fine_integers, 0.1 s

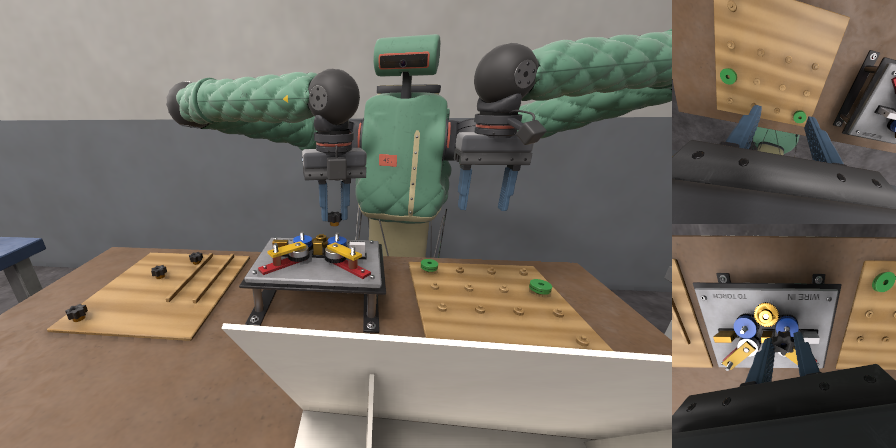R 740 -95 159, 0 -1 -100, -37 93 -1, 27. L 708 173 189, 0 0 -100, 14 -99 0, 60. Camera 1300 45 376, -90 -22 -38, -23 97 -1
73964,-9538,15943,-5940,30837,-91,2705,70773,17313,18867,-31318,-2213,1,5971

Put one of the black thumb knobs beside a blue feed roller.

73953,-9005,14894,-6224,30808,35,0,70765,17291,18875,-31300,-2223,-7,5971
